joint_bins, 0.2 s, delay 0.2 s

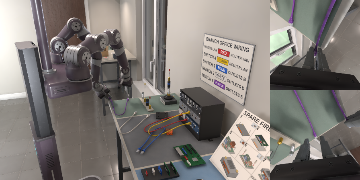R joints -32 74 0 81 -125 -11 114, 490 120 97, 18 29 -94, -72 69 8, 32. L joints -11 44 85 63 30 -52 67, 388 217 36, 61 28 -74, -79 20 -58, 12. Torso joints 914. Base. Camera -237 -1248 735, 47 80 -38, 86 -51 -2

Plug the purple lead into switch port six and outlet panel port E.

127 131 124 124 116 130 132 88 128 128 128 128 128 128 128 0 128 128 128 128
